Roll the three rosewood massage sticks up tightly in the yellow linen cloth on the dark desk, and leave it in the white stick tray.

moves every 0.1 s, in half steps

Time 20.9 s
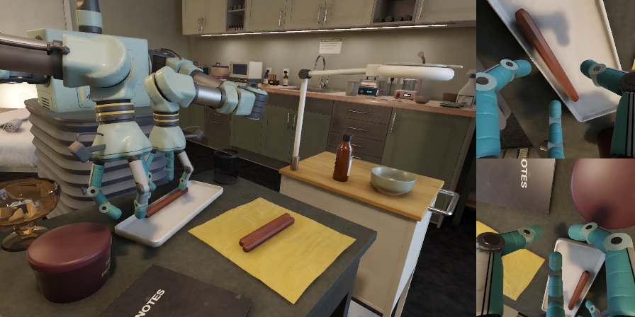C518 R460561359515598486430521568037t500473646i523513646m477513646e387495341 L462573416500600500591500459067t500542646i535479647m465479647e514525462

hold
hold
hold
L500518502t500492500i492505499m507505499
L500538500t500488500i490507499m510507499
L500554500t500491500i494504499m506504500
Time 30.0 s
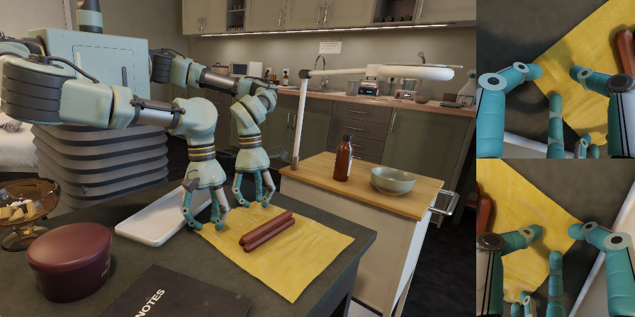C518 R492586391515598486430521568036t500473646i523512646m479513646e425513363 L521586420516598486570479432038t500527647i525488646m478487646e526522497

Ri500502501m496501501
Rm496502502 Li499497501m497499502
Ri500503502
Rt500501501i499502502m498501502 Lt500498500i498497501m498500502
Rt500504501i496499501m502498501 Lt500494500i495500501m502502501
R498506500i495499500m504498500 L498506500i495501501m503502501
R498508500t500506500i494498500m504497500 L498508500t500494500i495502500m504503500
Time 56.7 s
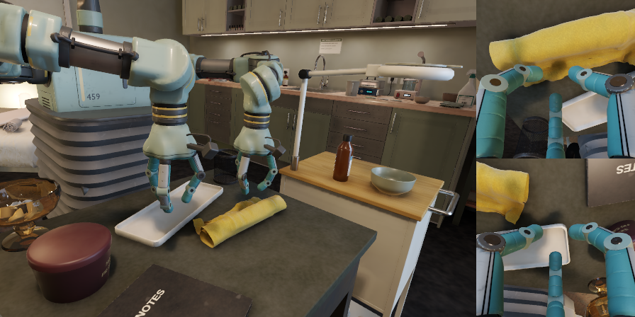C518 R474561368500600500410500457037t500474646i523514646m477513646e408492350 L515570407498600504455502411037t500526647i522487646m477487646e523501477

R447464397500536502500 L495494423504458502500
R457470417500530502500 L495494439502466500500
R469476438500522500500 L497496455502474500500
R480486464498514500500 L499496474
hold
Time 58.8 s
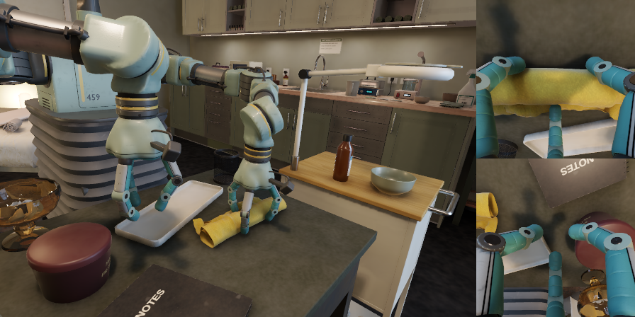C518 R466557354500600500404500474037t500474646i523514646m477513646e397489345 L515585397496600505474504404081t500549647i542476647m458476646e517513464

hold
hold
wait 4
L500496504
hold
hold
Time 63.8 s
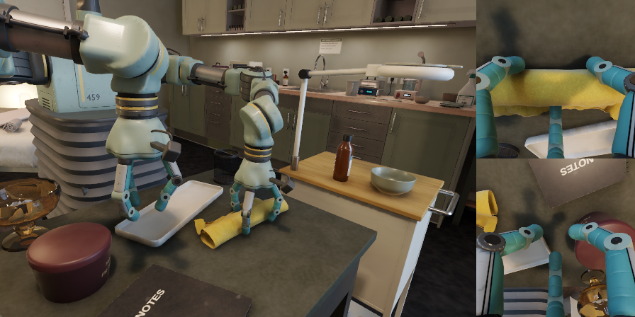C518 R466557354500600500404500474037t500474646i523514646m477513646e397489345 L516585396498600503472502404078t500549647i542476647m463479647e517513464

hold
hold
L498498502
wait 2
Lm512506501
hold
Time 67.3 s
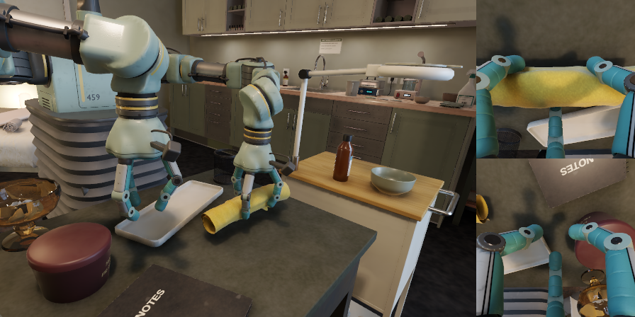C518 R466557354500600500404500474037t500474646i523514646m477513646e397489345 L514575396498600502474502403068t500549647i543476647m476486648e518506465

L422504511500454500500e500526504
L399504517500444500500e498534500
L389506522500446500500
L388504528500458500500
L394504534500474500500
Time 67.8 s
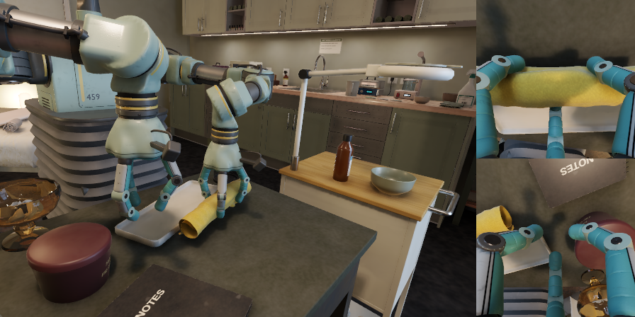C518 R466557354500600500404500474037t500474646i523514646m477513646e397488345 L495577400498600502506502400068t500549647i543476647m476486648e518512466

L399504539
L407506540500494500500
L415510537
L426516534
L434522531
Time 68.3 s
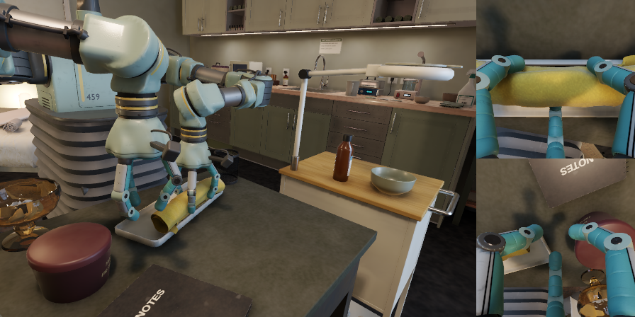C518 R466557354500600500404500474037t500474646i523514646m477513646e397488345 L478579407498600501510502401068t500549647i543476647m476486648e518515465

L445524526
L453524521
L466524516
L477520511
L487512507
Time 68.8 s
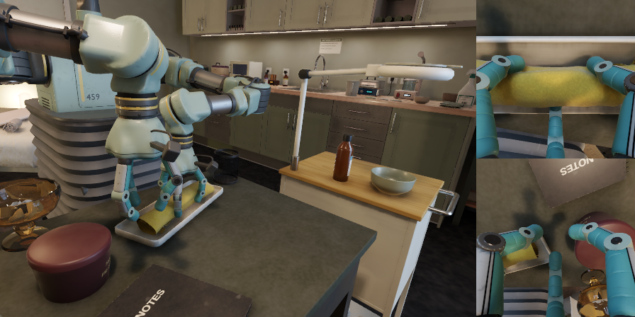C518 R466557354500600500404500474037t500474646i523514646m477513646e397488345 L470585411498600502510502401068t500549647i543476647m477486648e516520464

hold
hold
L498500502
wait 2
L500500502t500501500i500498500m476486498
L502498500t500502500i501497500m471484496
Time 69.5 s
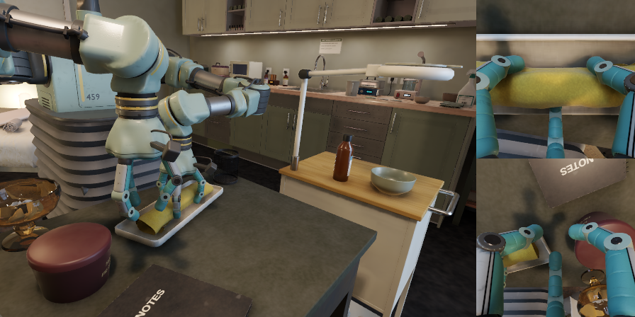C518 R466557354500600500404500474037t500474646i523514646m477513646e397488345 L470585411498600502510502401075t500550647i543476647m468481648e516521464

L504498500
L506494501i501499500m492495499
L504476500m501501501
L502454500m504502502
L500430502m503502501
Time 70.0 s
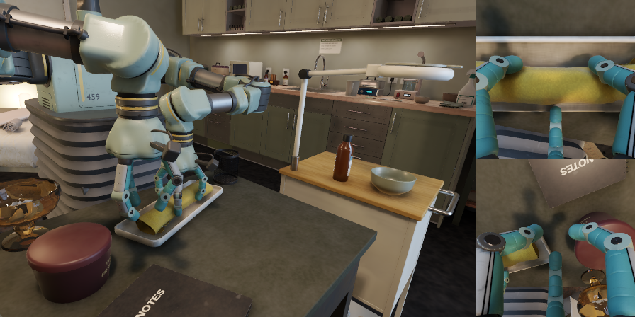C518 R466557354500600500404500474037t500474646i523514646m477513646e397488345 L471582410498600502510502401088t500551647i544474647m454474647e516519464

L502416504
L512412517
L526414533
L550426556
L568438576
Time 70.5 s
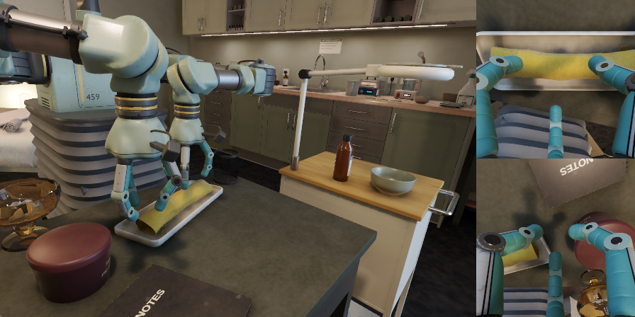C518 R466557354500600500404500474037t500474646i523514646m477513646e397488345 L476566415498600502510502401087t500551647i544474647m455474647e520508468

L581448588e542468611
L581454590
L570464578
L552470558
L530482536
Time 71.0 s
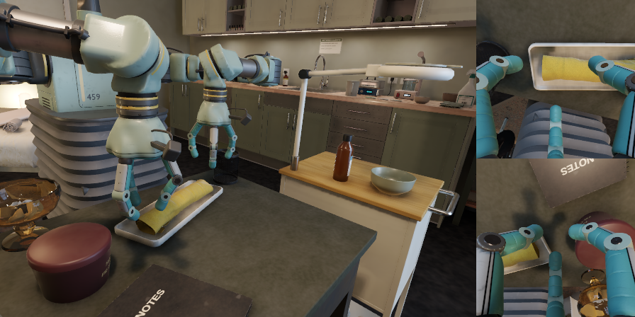C518 R466557354500600500404500474037t500474646i523514646m477513646e397489345 L490558430497600501510502401087t500551647i544474647m455474647e527502488

L514490518
hold
hold
hold
hold
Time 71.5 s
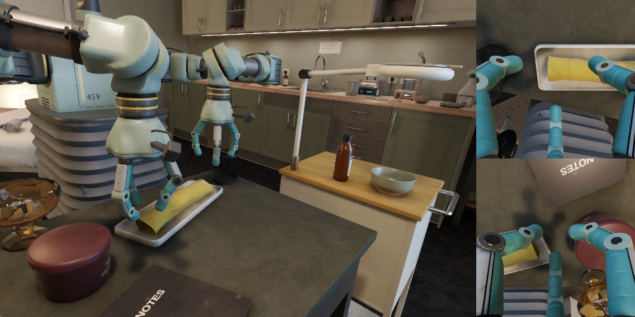C518 R466557354500600500404500474037t500474646i523514646m477513646e397489345 L491558431498600502510502401087t500551647i544474647m455474647e527501491

hold
hold
hold
hold
hold
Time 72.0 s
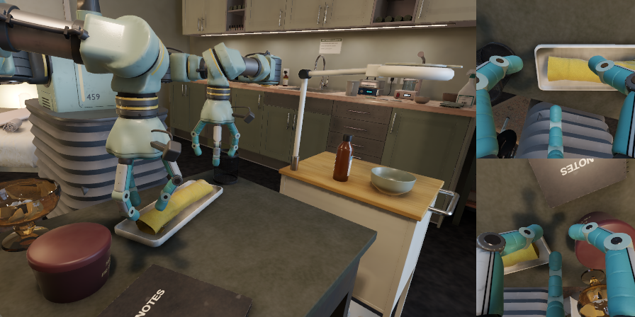C518 R466557354500600500404500474037t500474646i523514646m477513646e397489345 L491558431498600502510502401087t500551647i544474647m455474647e527501491

done
